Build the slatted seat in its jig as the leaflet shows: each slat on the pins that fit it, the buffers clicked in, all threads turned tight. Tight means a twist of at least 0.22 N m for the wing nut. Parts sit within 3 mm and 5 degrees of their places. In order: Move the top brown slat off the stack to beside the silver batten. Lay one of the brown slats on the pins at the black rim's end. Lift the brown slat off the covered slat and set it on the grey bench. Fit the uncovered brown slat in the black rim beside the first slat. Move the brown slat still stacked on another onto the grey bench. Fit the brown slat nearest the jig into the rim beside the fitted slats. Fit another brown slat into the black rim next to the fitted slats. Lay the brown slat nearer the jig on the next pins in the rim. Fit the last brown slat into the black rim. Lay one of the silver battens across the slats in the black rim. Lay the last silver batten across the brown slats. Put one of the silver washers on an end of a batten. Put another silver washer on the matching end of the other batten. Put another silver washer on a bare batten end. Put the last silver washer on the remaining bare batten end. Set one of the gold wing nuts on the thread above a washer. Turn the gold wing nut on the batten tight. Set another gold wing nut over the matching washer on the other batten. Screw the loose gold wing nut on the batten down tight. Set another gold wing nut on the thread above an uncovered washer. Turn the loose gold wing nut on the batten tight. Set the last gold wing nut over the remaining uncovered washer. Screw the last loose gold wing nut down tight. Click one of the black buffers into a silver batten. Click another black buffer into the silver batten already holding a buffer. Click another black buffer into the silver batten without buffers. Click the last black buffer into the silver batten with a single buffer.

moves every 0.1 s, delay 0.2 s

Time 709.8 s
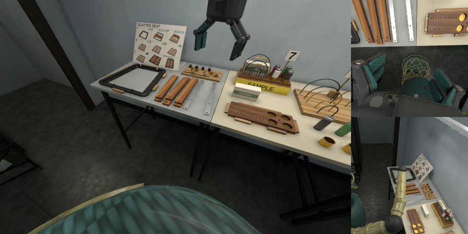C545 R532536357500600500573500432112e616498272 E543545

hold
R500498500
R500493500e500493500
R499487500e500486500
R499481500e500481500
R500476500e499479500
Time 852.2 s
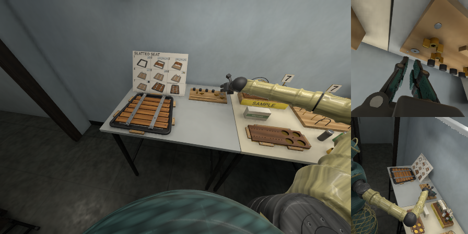C545 R591632459497559581400500496019e664575318 E482545

R498499496513498501500
R499500498
hold
hold
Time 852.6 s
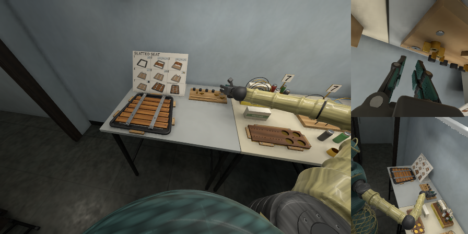C545 R591631457494541591400500494028e666577313 E482545

R499508498500497500500
R498516498500495500500
R499515499500496500500
R499509500
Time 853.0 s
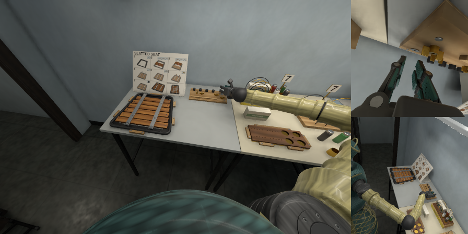C545 R591634457492541591400500491028e667577312 E482545

R499505499
R499503499
hold
R499501499
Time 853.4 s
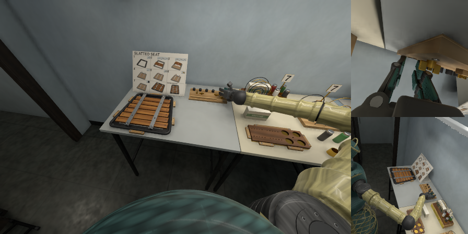C545 R591638457489540591401500489028e666578312 E482545

hold
R499501499500500500490
hold
hold
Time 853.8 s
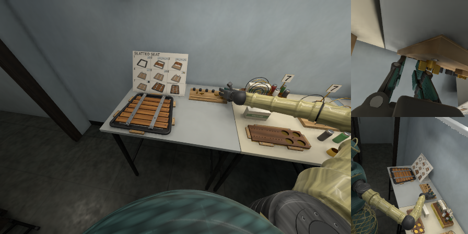C545 R591638457490540591401500489028e667578313 E482545

R500501500
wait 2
R500496500
R500491500
R499480499
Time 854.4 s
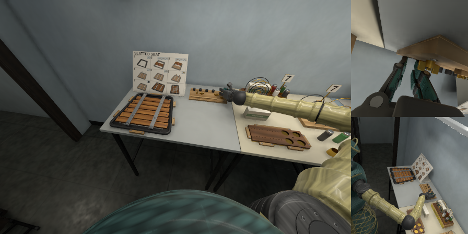C545 R591638457489540591401500488020e667578313 E482545

R495472498
R476473496
R455480492
R442489490
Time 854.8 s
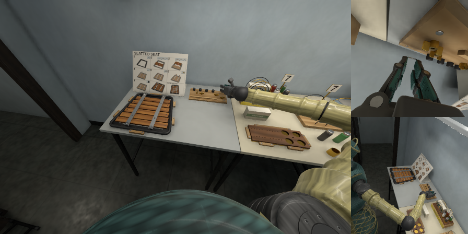C545 R589629456490540591401500489020e667577311 E482545

R438495489e482498532
R437498488500501500500e478501535
R438501488
R437501489
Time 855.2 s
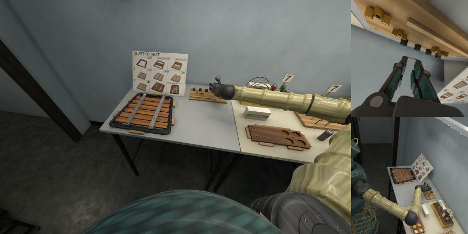C545 R564625452490540591401500489020e661576321 E482545

R438500490
R438500491
R437499491
R436499494500501500500e455501541
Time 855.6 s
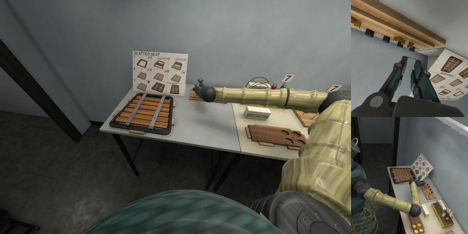C545 R537625447490540591401500490020e649575338 E482545

R437499498
R437500501
R437499502
R437500504
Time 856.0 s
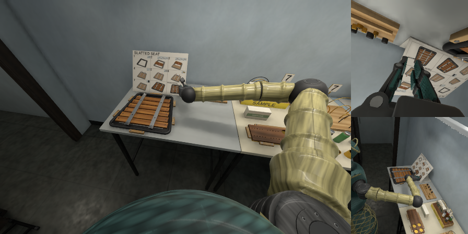C545 R510624445491541591400500490020e630574355 E482545

R438500505e443503529
R438500506500501500500e442504526
R437499506e441504523
R437499506
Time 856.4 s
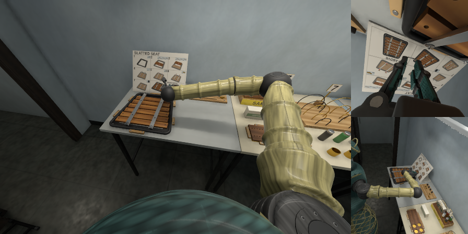C545 R483625447492541591400500491020e606573370 E482545

R439501505
R445506505
R453509505
R465511503
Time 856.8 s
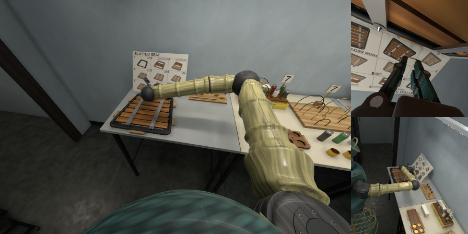C545 R456626450492541591400500492020e580576379 E482545

R476510502
R489507501500500500500
R497502500
hold
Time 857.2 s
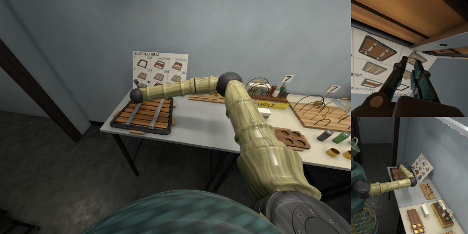C545 R442631452493541591400500492020e563579381 E482545

hold
hold
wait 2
R501500501
hold
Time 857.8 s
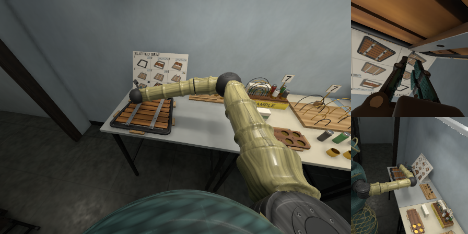C545 R441631451492541591400500492020e562579381 E482545

hold
hold
R499503499
R499507499
R500508500
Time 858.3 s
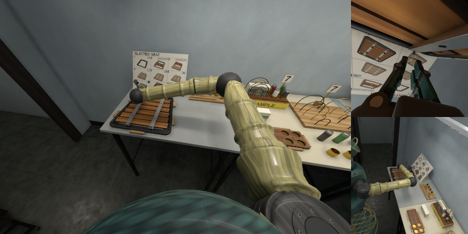C545 R442631452492541591400500492020e562579381 E482545

R500506500
R500504500
R500503500
R500502500
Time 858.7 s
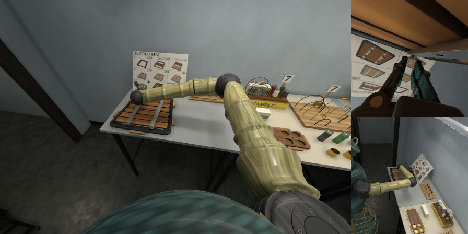C545 R442634452492541591400500492020e562581381 E482545

hold
hold
R500500499501500500508
hold
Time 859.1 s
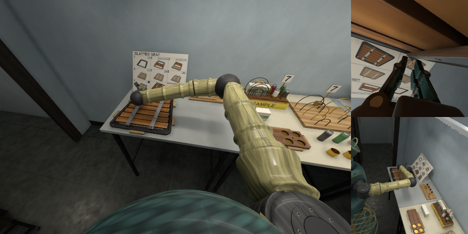C545 R442635452492541591400500492020e562581381 E482545

R500500500
hold
R500498500
R500494500
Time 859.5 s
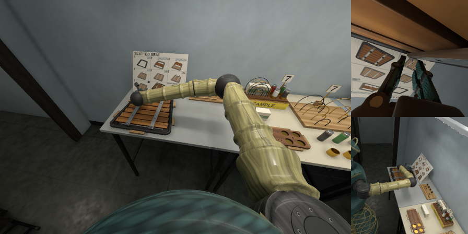C545 R442635452492540591400500492028e562582381 E482545

R501489499500500499500
R506482499499498497500
R513477498499495492500
R525483497498488480500
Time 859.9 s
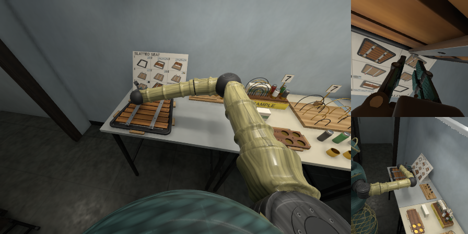C545 R442632451492540591400501491028e562580381 E482545

R534493496497480468500
R538498496498476463500e537463491
R539499496498474463500
R539501496499473463500
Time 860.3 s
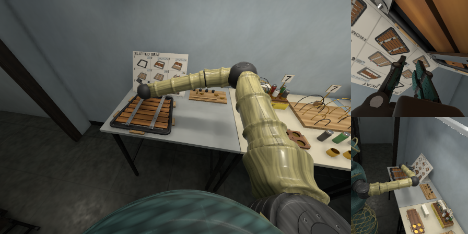C545 R454626450488546588411534470028e573567380 E482545

R539499496500472464500
R538500495500472465500
R538500495501471466500
R539500496502469467500
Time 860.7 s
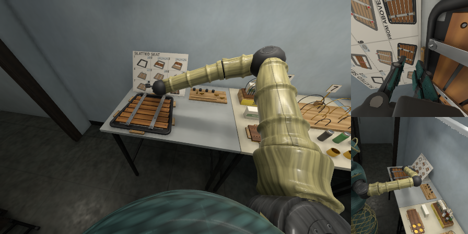C545 R471626449481554582461572443028e588551374 E482545

R540499496503468468500
R538499496504468469500
R537500495505467470500e514462477
R537500495507466471500
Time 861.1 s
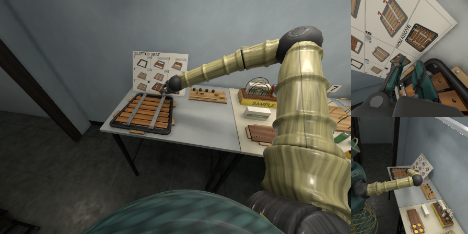C545 R486626447474561575519579442028e600534365 E482545

R537500495507466472500
R532500496504470474500
R527500496502475477500
R525499497501478478500e447445484
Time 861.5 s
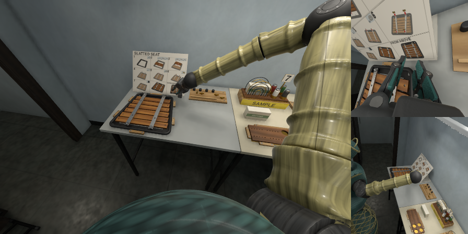C545 R505626445466568564578559479028e604517354 E482545

R522499500500481481500e433450486
R518499503499484483500e422457489
R515501503498485484500e420467491
R513500503498485485500e428478493
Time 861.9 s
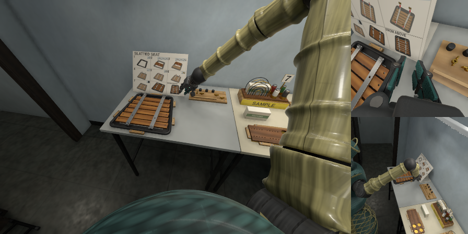C545 R516626444468577555594534508028e586495348 E482545

R518500505497480482500e433488496
R526501509495472477500e436497500
R531502512494466475500e445507505
R533502514492462476500e462515511
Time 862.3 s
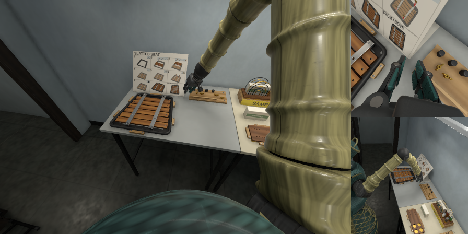C545 R524626446475587543593510535028e557485345 E482545

R534501515490459478500e479520516
R535501516489457480500e494523520
R533503515488458483500e504526522
R529506513488461487500e509528523
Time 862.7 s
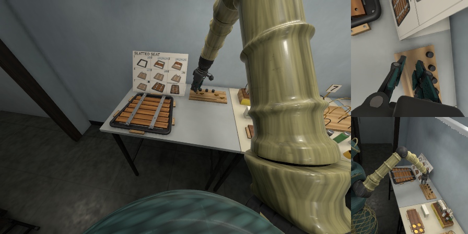C545 R539626452488597520557490582028e542490349 E482545

R523511511490470491500
R514517507495485495500
R506518503
hold
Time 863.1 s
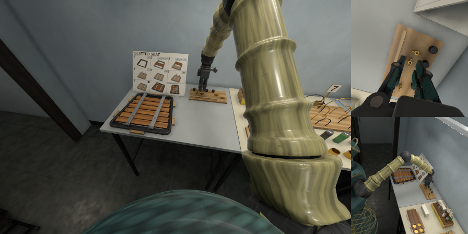C545 R551629457500600500508500600028e545502358 E482545

R499502499
hold
hold
hold
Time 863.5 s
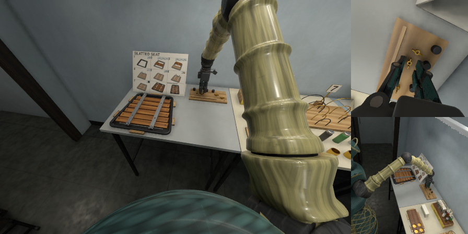C545 R551633458501600500507500600028e545505361 E482545

hold
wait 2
R500507499
R500514499
R500515500
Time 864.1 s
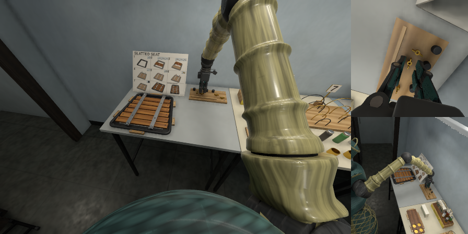C545 R551634458501600501508499600028e545505360 E482545

R500510501
hold
R499500499
R499500499500499500472
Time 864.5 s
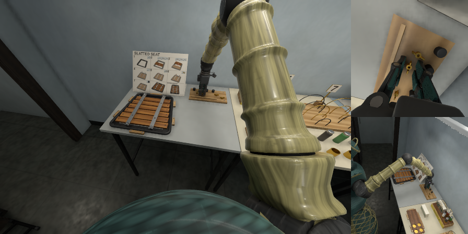C545 R551639458501600500508500600028e545508362 E482545

hold
hold
hold
hold
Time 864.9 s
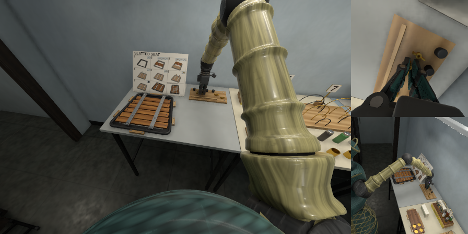C545 R551639458501600500507500600008e546508362 E482545

hold
R500495500
R500489500
R500480499
R497474498
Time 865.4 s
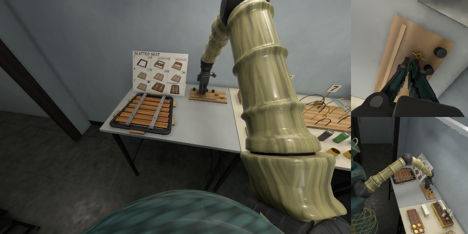C545 R551638458501600500507500600008e546508362 E482545

R485471492500497500500
R470473485500492500500e486478483
R456482479500487500500e480479482
R447493475499484500500e478484485
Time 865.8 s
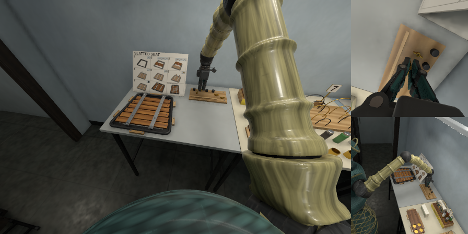C545 R547628455500600501503499600008e545502358 E482545

R444499477499482500500e477489488
R444500482499482500500e478493491
R441500488499482501500e479498495
R438500494500482501500e477503498
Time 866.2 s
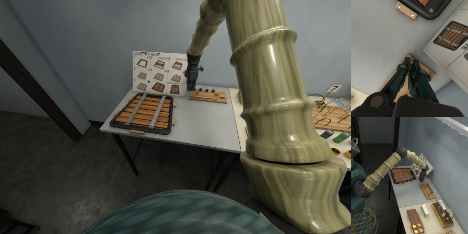C545 R525624446501600501479500598008e535494351 E482545

R439501500500482500500e476509501
R440502503500482500500e477513504
R447506505500487501500e478516506
R455510504500492501500
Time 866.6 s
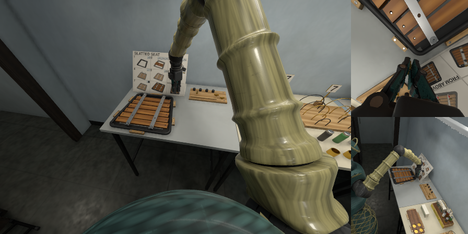C545 R498625444501600500453500588008e525495350 E482545

R466512504
R477511502
R489506501
R497501500
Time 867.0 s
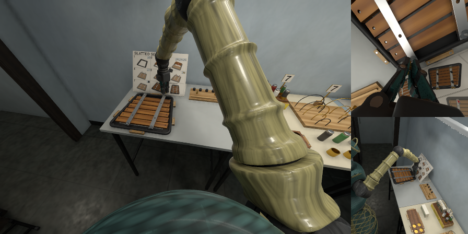C545 R480629446501600500444501583008e515503352 E482545

hold
R500499500500499500500
R500500500
R500500500500500500500
